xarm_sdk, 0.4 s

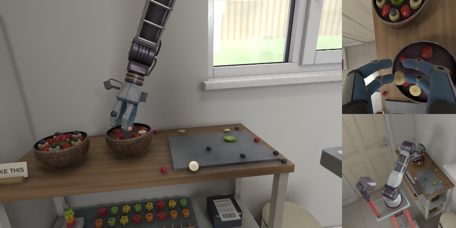R 675 -485 110, 36 19 -92, -8 -97 -23, 19, tips 18 -20 130, 18 15 129, -18 19 130, -18 -19 130. Camera 559 118 329, -8 -95 -29, -99 10 -5
arm.set_servo_cartesian([675.4, -485.4, 109.9, -166.1, -19.3, -9.4])
arm.set_gripper_position(125)
arm.move_thumb(18.4, -19.8, 129.6)
arm.move_index(18.4, 14.8, 129.2)
arm.move_middle(-18.4, 19.3, 130.5)
arm.move_ring(-18.4, -19.1, 130.5)

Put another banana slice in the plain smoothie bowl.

arm.set_servo_cartesian([680.5, -485.1, 109.7, -166.1, -19.3, -9.4])
arm.set_gripper_position(128)
arm.move_thumb(18.4, -19.9, 129.5)
arm.move_index(18.4, 14.7, 129.3)
arm.move_middle(-18.4, 16.8, 129.6)
arm.move_ring(-18.4, -17.0, 129.7)
